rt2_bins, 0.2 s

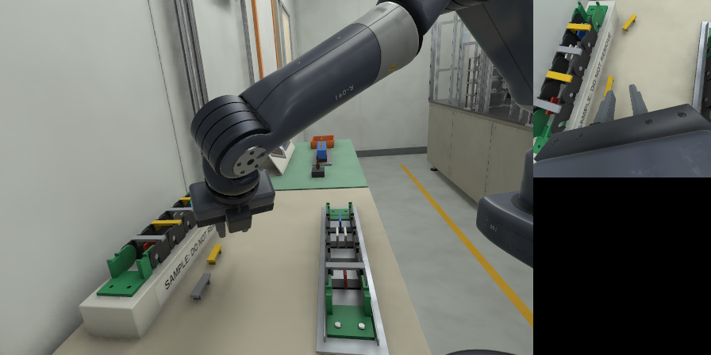R 667 -24 957, 10 -63 -77, -98 -17 2, 28. Base. Camera 641 442 1179, -8 -95 -30, -99 12 -11

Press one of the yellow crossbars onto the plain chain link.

0 145 118 126 128 129 101 190 128 128 128
